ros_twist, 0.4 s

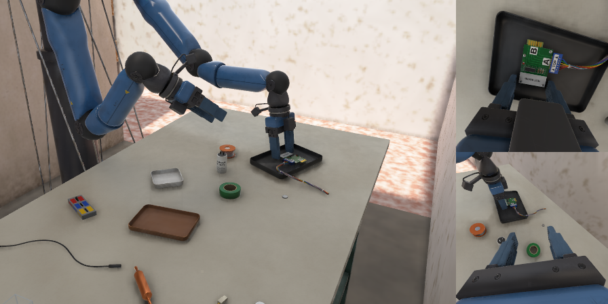R 549 -243 211, 72 38 -58, 65 -66 37, 60. L 688 9 19, 18 -8 -98, -43 -90 0, 61. Base. Camera 904 -1182 585, -29 85 -43, 94 33 2

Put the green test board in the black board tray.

right_twist: {linear: {x: 0.000, y: 0.000, z: 0.000}, angular: {x: 0.00, y: 0.00, z: 0.00}}
right_gripper: {position: 0.060}
left_twist: {linear: {x: -0.001, y: 0.000, z: 0.031}, angular: {x: 0.00, y: 0.00, z: 0.00}}
left_gripper: {position: 0.061}
cmd_vel: {linear: {x: 0.000, y: 0.000}, angular: {z: 0.000}}
